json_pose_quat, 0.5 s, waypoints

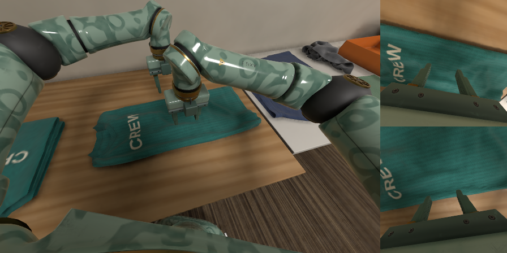R 457 64 113, 10 5 -99, 43 -90 0, 60. L 600 161 116, -8 -4 -100, 43 -90 0, 60. Base. Head 9 54. Camera 188 11 448, 58 9 -81, 15 -99 0
{"right": {"position": [0.457, 0.064, 0.113], "rotation": [0.014, -0.974, -0.220, -0.052], "gripper": 0.060}, "left": {"position": [0.600, 0.161, 0.116], "rotation": [0.011, 0.974, 0.220, -0.044], "gripper": 0.060}, "base": [0.000, 0.000, 0.000], "head": [0.150, 0.948]}

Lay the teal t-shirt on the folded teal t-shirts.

{"right": {"position": [0.466, 0.086, 0.053], "rotation": [0.014, -0.974, -0.219, -0.054]}, "left": {"position": [0.607, 0.145, 0.055], "rotation": [0.012, 0.974, 0.222, -0.041]}}
